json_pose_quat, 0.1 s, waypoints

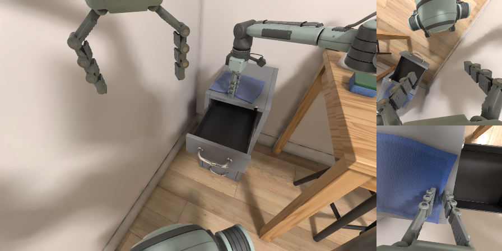R 666 -416 641, 4 -4 -100, -62 78 -6, 21. L 406 -39 900, 0 0 -100, 0 100 0, 116. Camera 144 -27 1050, 67 -24 -71, -33 -94 0
{"right": {"position": [0.666, -0.416, 0.641], "rotation": [0.010, -0.328, 0.944, -0.027], "gripper": 0.021}, "left": {"position": [0.406, -0.039, 0.900], "rotation": [0.001, -0.001, 1.000, 0.000], "gripper": 0.116}}

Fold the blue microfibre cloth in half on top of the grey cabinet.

{"right": {"position": [0.665, -0.416, 0.638], "rotation": [0.009, -0.330, 0.944, -0.023], "gripper": 0.000}}
